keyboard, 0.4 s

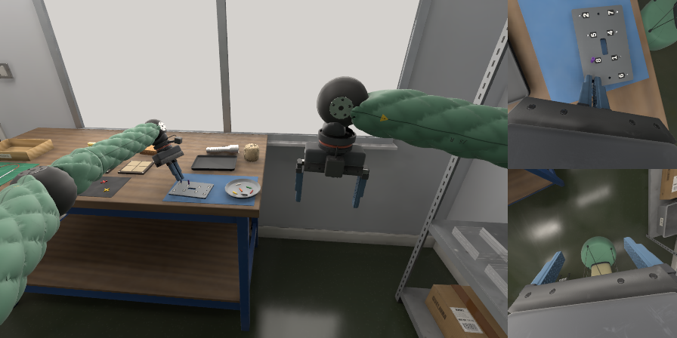R 159 321 462, 0 100 0, 98 0 -19, 110. L -301 523 901, 42 86 -28, -55 0 -84, 4. Camera 551, 0 47 88, 100 0 0

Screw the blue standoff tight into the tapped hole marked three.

R> f1 w1 L> a1 z15
